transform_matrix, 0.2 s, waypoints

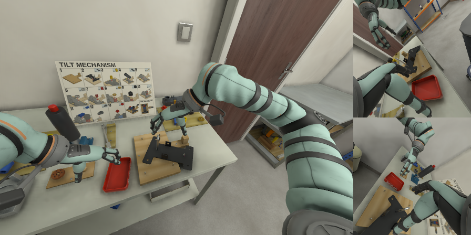R 454 -156 186, 3 -2 -100, 43 90 -1, 81, tips 12 -10 103, 20 89 104, 6 90 105. L 444 56 111, 0 0 -100, -20 98 0, 81, tips 13 10 103, 18 -89 104, 3 -90 105. Base. Head -25 25. Camera 224 -40 464, 66 -39 -64, -41 -90 12
right matrix: -0.904 0.426 0.031 0.454 0.425 0.905 -0.022 -0.156 -0.037 -0.007 -0.999 0.186; gripper: 0.081; thumb: 0.012 -0.010 0.103; index: 0.020 0.089 0.104; middle: 0.006 0.090 0.105
left matrix: -0.979 -0.202 -0.001 0.444 -0.202 0.979 0.001 0.056 0.000 0.001 -1.000 0.111; gripper: 0.081; thumb: 0.013 0.010 0.103; index: 0.018 -0.089 0.104; middle: 0.003 -0.090 0.105
base: 0.000 0.000 0.000
head: -0.444 0.444

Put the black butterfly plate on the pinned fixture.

right matrix: -0.822 0.569 0.026 0.463 0.568 0.822 -0.027 -0.160 -0.036 -0.007 -0.999 0.181; thumb: 0.012 -0.011 0.103; middle: 0.005 0.090 0.105
left matrix: -0.977 -0.214 0.001 0.444 -0.214 0.977 0.004 0.056 -0.002 0.004 -1.000 0.111
